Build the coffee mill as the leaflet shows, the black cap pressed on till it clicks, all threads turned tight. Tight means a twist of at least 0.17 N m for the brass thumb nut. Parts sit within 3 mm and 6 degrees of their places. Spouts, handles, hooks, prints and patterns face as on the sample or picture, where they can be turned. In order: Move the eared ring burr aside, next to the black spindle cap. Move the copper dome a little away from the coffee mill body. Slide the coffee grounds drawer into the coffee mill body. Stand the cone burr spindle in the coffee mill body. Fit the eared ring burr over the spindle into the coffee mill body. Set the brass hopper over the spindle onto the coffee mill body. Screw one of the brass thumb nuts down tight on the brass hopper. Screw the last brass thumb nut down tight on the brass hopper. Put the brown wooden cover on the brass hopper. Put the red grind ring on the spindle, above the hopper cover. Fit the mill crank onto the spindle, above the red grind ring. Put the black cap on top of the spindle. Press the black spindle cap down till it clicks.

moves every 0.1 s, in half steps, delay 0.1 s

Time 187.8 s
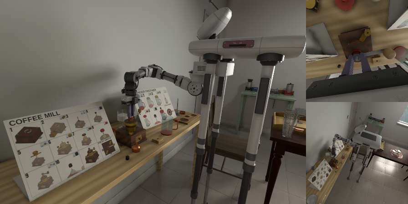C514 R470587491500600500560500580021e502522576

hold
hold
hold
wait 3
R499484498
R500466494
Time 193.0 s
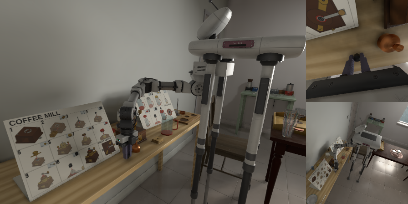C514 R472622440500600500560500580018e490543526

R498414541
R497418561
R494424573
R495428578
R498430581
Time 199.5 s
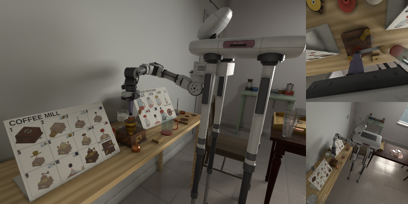C514 R470580491499600500560501580000e503519575

R501538504
R503542503
R503542503
hold
hold
R501530504
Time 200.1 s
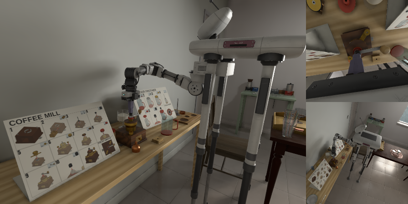C514 R470581491498600500560501580000e503519575

R501518504
R501508502
R501498502500500497532
R501496502
hold
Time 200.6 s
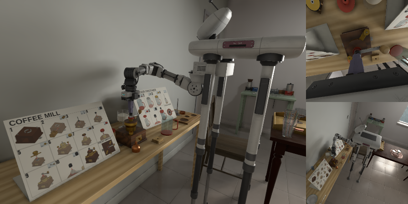C514 R470581491500600500560500580000e503519575

hold
hold
hold
hold
hold
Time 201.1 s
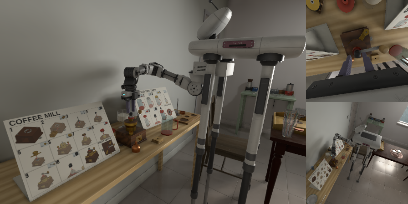C514 R470580491500600500560500580032e503518575

R500502500
R500510500e497512503
R500518500
R498520501
R500518500
R501512502
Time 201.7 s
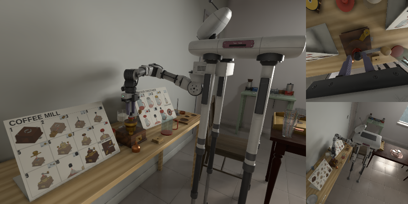C514 R470583491500600500560500580032e502521575

hold
hold
R499500498500500500468
hold
R500500500
hold
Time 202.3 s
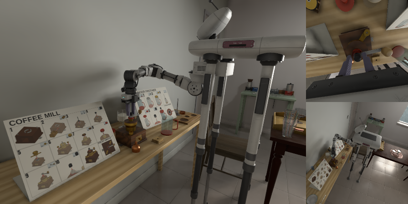C514 R470584491500600500560500580032e502521575

hold
hold
hold
hold
R500496500
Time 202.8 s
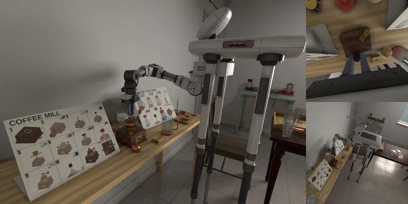C514 R470584492500600500560500580018e502521576

R499494498
hold
hold
R500498500
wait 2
R500500500
R500504500498498501516
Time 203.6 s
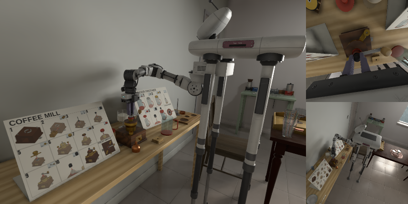C514 R470584491501600500560500580018e502521575

hold
hold
hold
hold
hold
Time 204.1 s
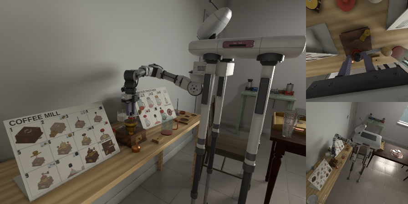C514 R470584491500600500559500581034e502521576

R500498500
R500486500
R500470500
R500454500
R498444501
R498448501
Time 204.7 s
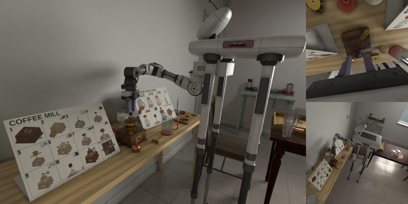C514 R470578491500600499559500581034e503518576

R501460502
R500478500
hold
hold
hold
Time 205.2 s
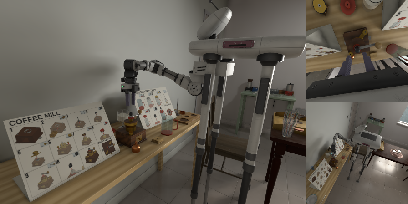C514 R470569491500600499559501580034e505514575

R502518499
R503538500
R501552502
R500558500
R500552500
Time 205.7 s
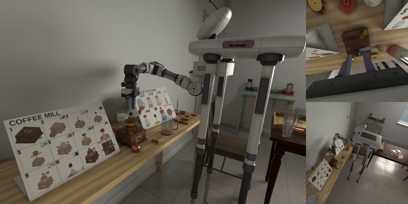C514 R470578492500600500559500580034e504517576

R500538500
R500520500
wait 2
R500498500500500500466
hold
R500500500
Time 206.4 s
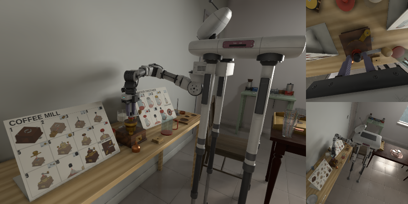C514 R470585492500600499559500581034e503521576

hold
hold
hold
hold
R499502498
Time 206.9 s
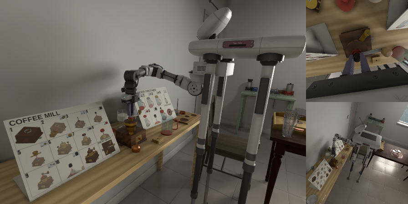C514 R470585492500600499559500580018e503521576

R497504497
R499508498
R500512500
hold
hold
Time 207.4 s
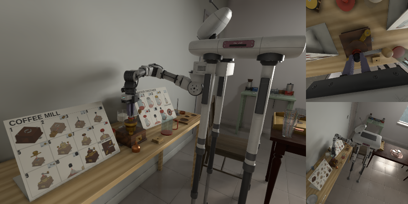C514 R470585491500600500559500580018e502521575

R500506500
R500502500500500500516
hold
R500500500
hold
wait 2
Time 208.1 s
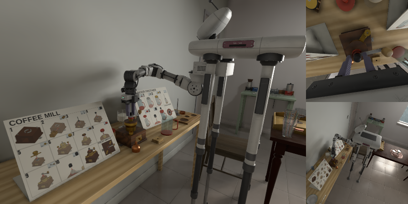C514 R470585491500600500559500581034e502521575

R500498500
R500486500
R500470500e503492500
R500452500e504486499
R500442500
R500444500
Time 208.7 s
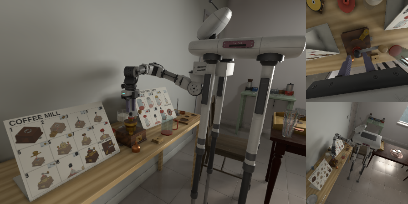C514 R470575491500600499559500580034e504517575

R501458502
R500478500
hold
hold
hold
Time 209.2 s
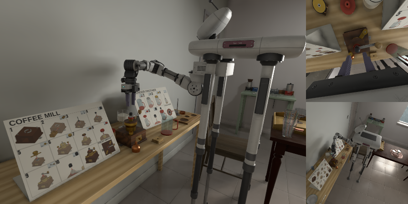C514 R470570491500600500559500580034e504515575

hold
hold
hold
hold
hold
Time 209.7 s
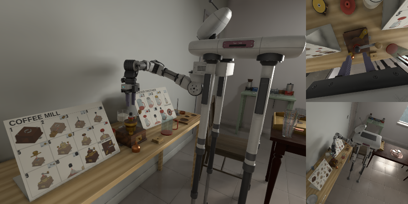C514 R470570491500600500559500580034e504515575

hold
hold
hold
hold
hold
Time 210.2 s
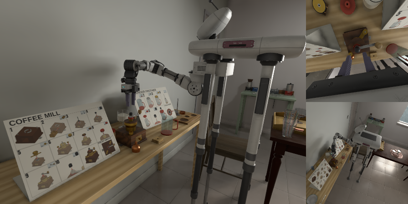C514 R470570491500600500559500580034e504515575

done
